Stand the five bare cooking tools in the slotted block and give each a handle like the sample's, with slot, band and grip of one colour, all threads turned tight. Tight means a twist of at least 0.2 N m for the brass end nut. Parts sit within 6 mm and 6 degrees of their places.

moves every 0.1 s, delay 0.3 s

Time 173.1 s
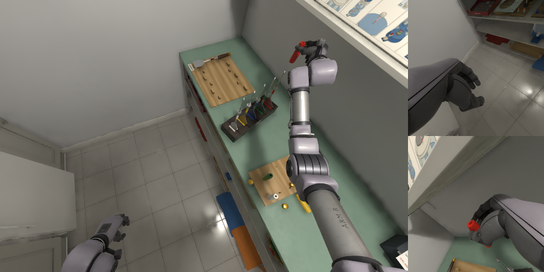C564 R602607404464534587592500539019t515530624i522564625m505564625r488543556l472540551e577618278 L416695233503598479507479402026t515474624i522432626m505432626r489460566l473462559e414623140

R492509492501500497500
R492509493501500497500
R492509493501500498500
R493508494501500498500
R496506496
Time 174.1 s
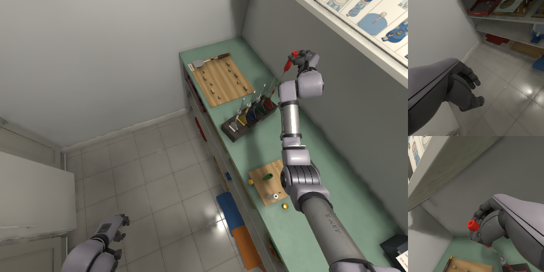C564 R597614399466534587592494538019t515530624i522564625m505564625r488543556l472540551e575626272 L416695233503598479507479402026t515474624i522432626m505432626r489460566l473462559e414623140

hold
R500501500
R500501500
hold
hold
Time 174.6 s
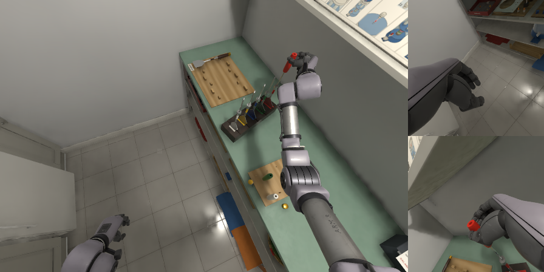C564 R597616399466534587592494538019t515530624i522564625m505564625r488543556l472540551e575626271 L416695233503598479507479402026t515474624i522432626m505432626r489460566l473462559e414623140

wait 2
R500502500
R500506500
R500513501
R501519501
R501525501
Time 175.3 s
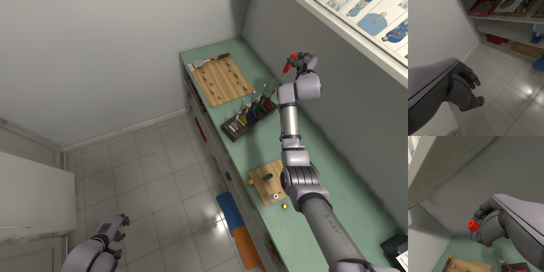C564 R597617399466534587592494538019t515530624i522564625m505564625r488543556l472540551e575627271 L416695233503598479507479402026t515474624i522432626m505432626r489460566l473462559e414623140

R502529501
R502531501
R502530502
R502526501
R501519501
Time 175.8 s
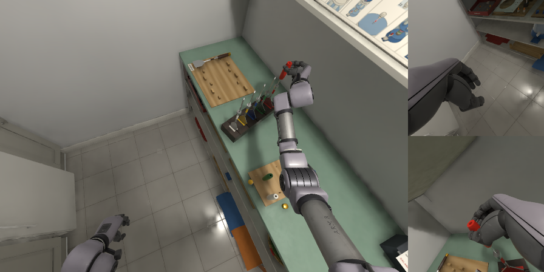C564 R597629400466534587592494538019t515530624i522564625m505564625r488543556l472540551e574628270 L416695233503598479507479402026t515474624i522432626m505432626r489460566l473462559e414623140

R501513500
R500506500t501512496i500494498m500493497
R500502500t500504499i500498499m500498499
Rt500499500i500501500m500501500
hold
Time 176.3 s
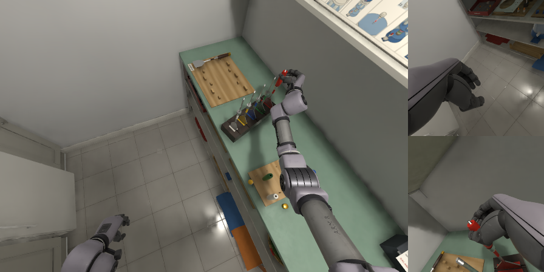C564 R598640400466534587592494538019t515530624i522564625m505564625r488543556l472540551e575628270 L416695233503598479507479402026t515474624i522432626m505432626r489460566l473462559e414623140

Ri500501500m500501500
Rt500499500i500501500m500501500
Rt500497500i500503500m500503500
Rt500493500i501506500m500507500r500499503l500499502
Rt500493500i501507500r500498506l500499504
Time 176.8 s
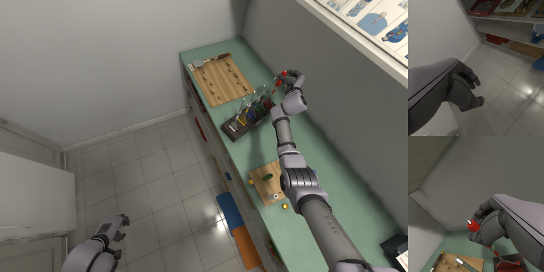C564 R598640400466534587592494538023t515528624i522566625m505566625r488543556l472540551e575628270 L416695233503598479507479402026t515474624i522432626m505432626r489460566l473462559e414623140

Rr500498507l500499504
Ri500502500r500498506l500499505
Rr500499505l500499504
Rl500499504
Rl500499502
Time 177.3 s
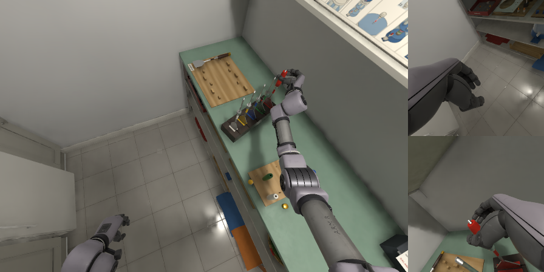C564 R598640400466534587592494538038t515520624i523573625m505573625r489541562l473539555e575628270 L416695233503598479507479402026t515474624i522432626m505432626r489460566l473462559e414623140

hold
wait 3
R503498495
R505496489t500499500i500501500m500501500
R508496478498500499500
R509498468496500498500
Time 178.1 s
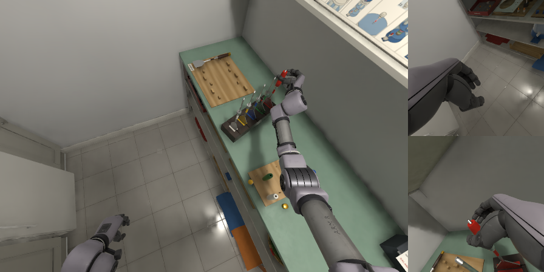C564 R598640400466534587592494538038t515520624i523573625m505573625r489540566l473538559e575628270 L416695233503598479507479402026t515474624i522432626m505432626r489460566l473462559e414623140

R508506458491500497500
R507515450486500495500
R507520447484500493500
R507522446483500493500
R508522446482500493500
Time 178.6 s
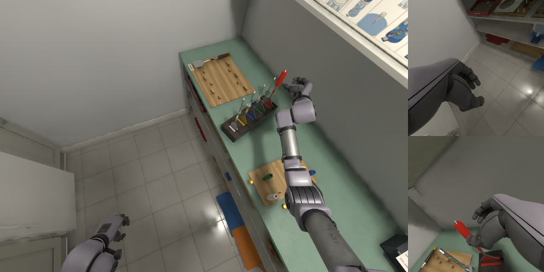C564 R602641384467543584592495539040t514519624i523574625m505574625r489540566l473538559e580637257 L416695233503598479507479402026t515474624i522432626m505432626r489460566l473462559e413623140

R508522447482501493500
R507522446482501493500
R507523445482500493500
R508523446482500493500
R508523446481501493500
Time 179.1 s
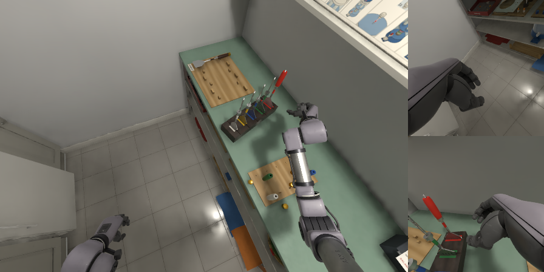C564 R606653354475571566592495539040t514519624i523574625m505574625r489540566l473538559e590644236 L416695233503598479507479402026t515474624i522432626m505432626r489460566l473462559e413623140

R508522447482501493500
R508523446482500493500
R508524445481500493500
R508524447482501493500
R507524448482501493500
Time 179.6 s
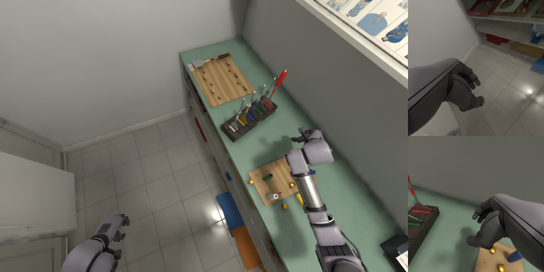C564 R610666325486590540591496540040t514519624i523574625m505574625r489540566l473538559e599644217 L416695233503598479507479402026t515474624i522432626m505432626r489460566l473462559e413623140

R508524447482501493500
R508524446482501493500
R508524447482501493500
R507524447482501493500
R507525447482501493500
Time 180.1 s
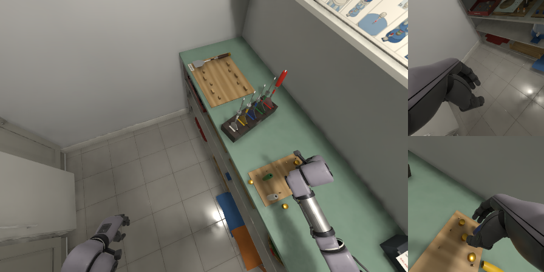C564 R614678295498600509591498541040t514519624i523574625m505574625r489540566l473538559e603642201 L416695233503598479507479402026t515474624i522432626m505432626r489460566l473462559e414623140

R507523450483501494500
R506522453484501494500
R505516465488500495500
R503511477492500497500
R502505490
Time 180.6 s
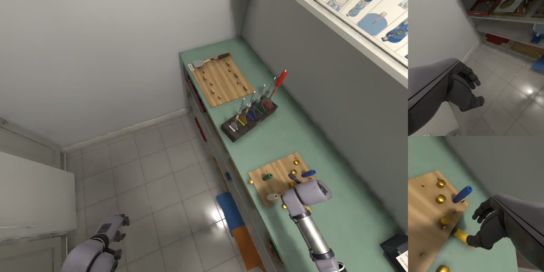C564 R618691267510597478592500540040t514519624i523574625m505574625r489540566l473538559e600640186 L416695233503598479507479402026t515474624i522432626m505432626r489460566l473462559e414623140

hold
hold
hold
hold
hold
hold
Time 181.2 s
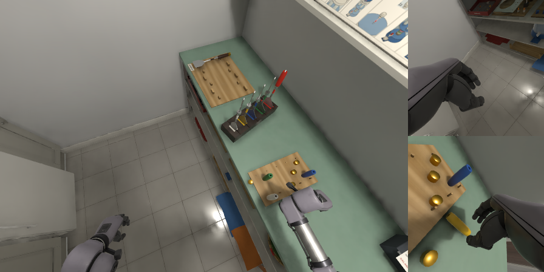C564 R620695258513594469592500540040t514519624i523574625m505574625r489540566l473538559e597640181 L416695233503598479507479402026t515474624i522432626m505432626r489460566l473462559e414623140

R500503501500500499500
R501507502500500498500
R502514503501500497500
R503519504501500496500
R503521502501500497500
R503520501502500497500t501502500i500499500m500498500
R504518499t501506500i500496500m500495500
R503514497m500495500
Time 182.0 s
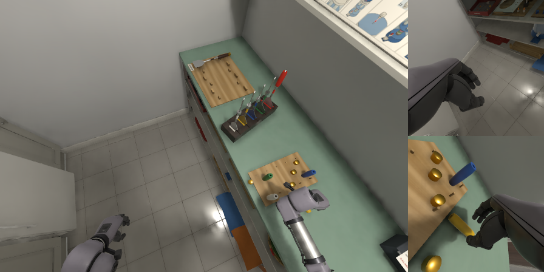C564 R621700259517594470592496539040t514519624i523574625m505574625r489540566l473538559e593643182 L416695233503598479507479402026t515474624i522432626m505432626r489460566l473462559e414623140

R502510497t500505500i500496500m500495500
R501505498t500504500i500496500m500495500
R501503499t500504500i500496500m500495500
Rt500504500i500496500m500495500
Rt500504500i500496500m500497500
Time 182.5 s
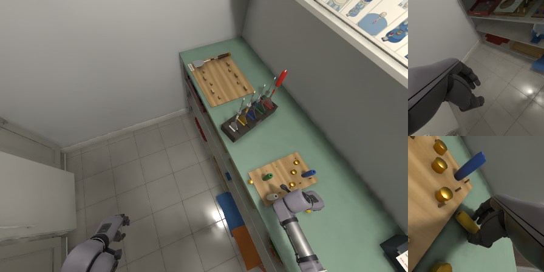C564 R622708259520594471592493539030t515525624i523570625m505569625r489540566l473538559e590644183 L416695233503598479507479402026t515474624i522432626m505432626r489460566l473462559e414623140

Rt500499500i500496500m500500499
Rt500502499i500501500m500498499
Rt500508498i500498499m500495498r500500499
Rt501516496i500495499m500492498r500500497l500500497
Rt501519495i499492498m500491497
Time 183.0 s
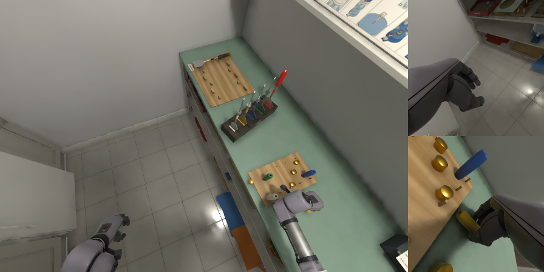C564 R623709258520594471592493539023t515526625i522565625m505565625r489540566l473538559e590644183 L416695233503598479507479402026t515474624i522432626m505432626r489460566l473462559e414623140

Rt501517495r500500497
Ri499491497m500490496r500500497l500500498
Rl500500498
Rr500500497l500500498
hold
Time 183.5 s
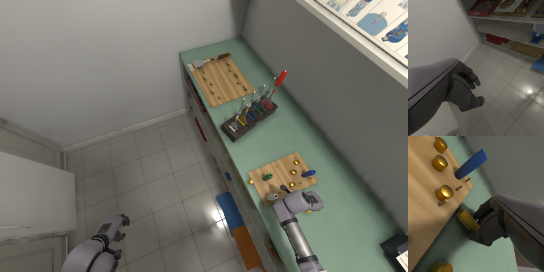C564 R623709258520594471592493539020t515530624i522565625m505564626r489540562l473538556e590644183 L416695233503598479507479402026t515474624i522432626m505432626r489460566l473462559e414623140

Rt502517495i499493498r500501497l500501498
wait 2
R500494500m500491497r500501498l500501498
R499486500
R498476503501500501500
R496468509503499503500
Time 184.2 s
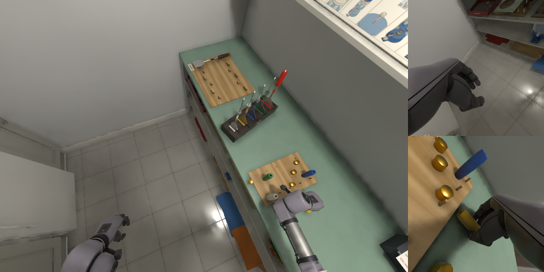C564 R623709258520594471592493539020t515529624i522565625m505564625r488541557l473539553e590644183 L416695233503598479507479402026t515474624i522432626m505432626r489460566l473462559e414623140

R490465522506497506500
R484466534510496509500
R480466543513495511500
R479466546514495512500
R478467546515494512500
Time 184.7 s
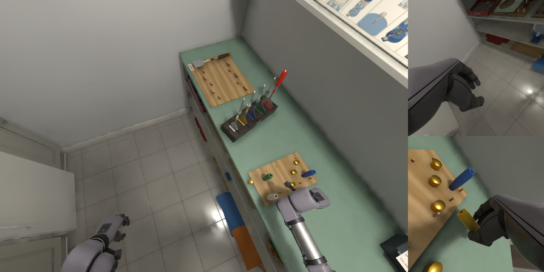C564 R620696263516596476591495541020t515529624i522565625m505564626r488542556l472539551e595642182 L416695233503598479507479402026t515474624i522432626m505432626r489460566l473462559e413623140

R478467545515494513500
R478468545515495513500
R479468546514495512500
R478468546515494512500
R478468545515494512500
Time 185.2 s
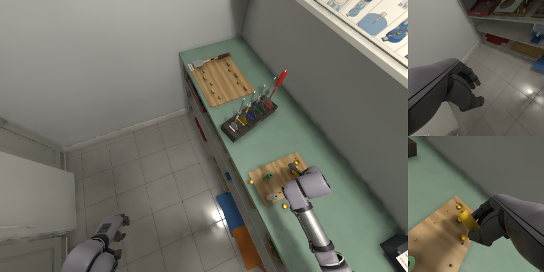C564 R608679287496600502587502549020t515529624i522565625m505564626r488542556l472539551e601642193 L416695233503598479507479402026t515474624i522432626m505432626r489460566l473462559e414623140

R478468546515494513500
R478469546515495513500
R478468547515495513500
R478469547515495513500
R478470547515494512500
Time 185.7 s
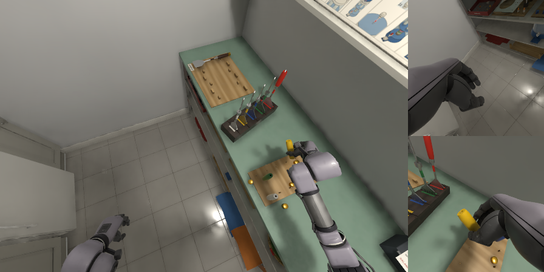C564 R596662312473593526580507559020t515529624i522565625m505564626r488542556l472539551e603642208 L416695233503598479507479402026t515474624i522432626m505432626r489460566l473462559e414623140

R478470546515494512500
R478470547516495513500
R478470547516495513500
R478470547515495512500
R478471547515495512500
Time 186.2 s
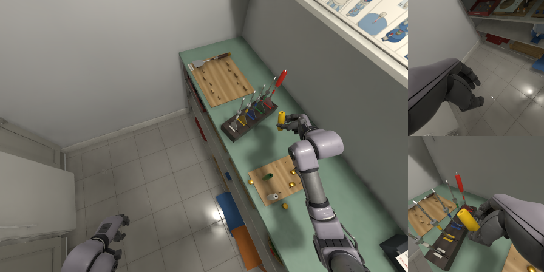C564 R583644338450574544572507569020t515529624i522565625m505564626r488542556l472539551e597644225 L416695233503598479507479402026t515474624i522432626m505432626r489460566l473462559e414623140

R479472545514495512500
R481475541513496511500
R485481532510497508500
R490488521507498505500
R496495509
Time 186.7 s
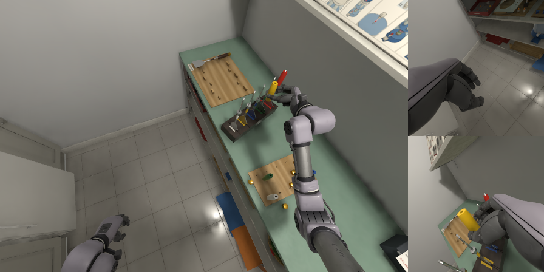C564 R570627363431547555563503577020t515529624i522565625m505564626r488542556l472539551e586643244 L416695233503598479507479402026t515474624i522432626m505432626r489460566l473462559e414623140

R499500503501500501500
hold
R500501500
R500500500500501500500
hold
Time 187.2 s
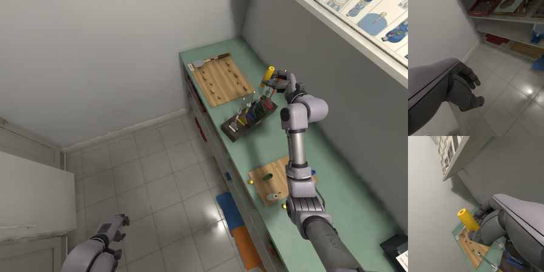C564 R566621373425535556560500580020t515529624i522565625m505564626r488542556l472539551e581640251 L416695233503598479507479402026t515474624i522432626m505432626r489460566l473462559e414623140

hold
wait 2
R499500499
R496500498500500499500
R493501496500500498500
R490501494500500498500
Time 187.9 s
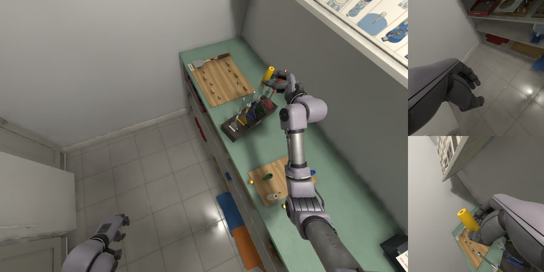C564 R566621373425534557561500579020t515529624i522565625m505564626r488542556l472539551e581641251 L416695233503598479507479402026t515474624i522432626m505432626r489460566l473462559e414623140

R488501493499500497500
R488502493499500497500
R489502494500499497500
R490503494500499498500
R493503496500500498500
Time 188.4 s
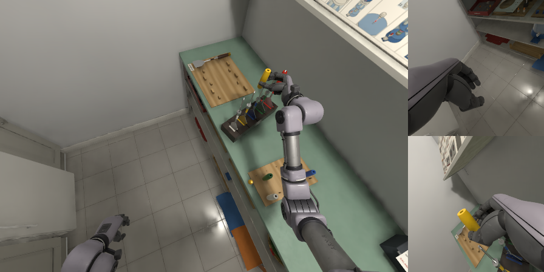C564 R562621371427537557561498579020t515529624i522565625m505564626r488542556l472539551e577642250 L416695233503598479507479402026t515474624i522432626m505432626r489460566l473462559e414623140

R496504499
R499504500
R500504500
R500504500
R500504500
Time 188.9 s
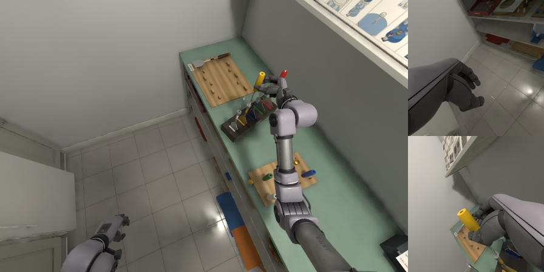C564 R557623368428540557560496580020t515529624i522565625m505564626r488542556l472539551e572644248 L416695233503598479507479402026t515474624i522432626m505432626r489460566l473462559e414623140

R500503500
hold
hold
hold
hold
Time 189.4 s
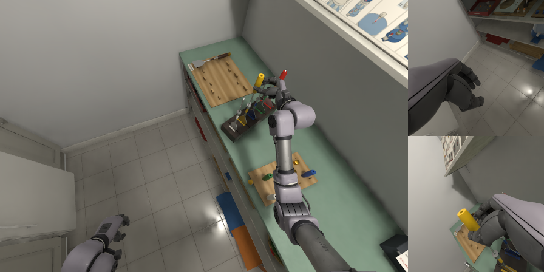C564 R557625368428540557560496580020t515529624i522565625m505564626r488542556l472539551e572645248 L416695233503598479507479402026t515474624i522432626m505432626r489460566l473462559e414623140

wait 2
R500503500
R500506500
R500513500
R500519500
R500525500
R500529500
R500532500
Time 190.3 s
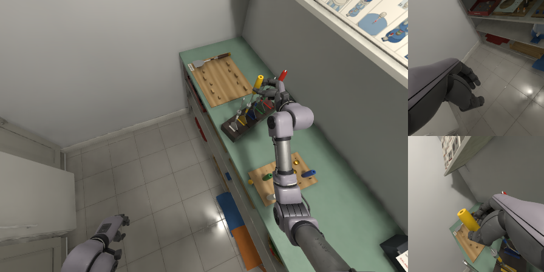C564 R557628368428540557560496580020t515529624i522565625m505564626r488542556l472539551e572645247 L416695233503598479507479402026t515474624i522432626m505432626r489460566l473462559e414623140

R500530500
R500526500
R501520500
R501513500
R500507500t502513496i500494498m500493497r500501500l500501500
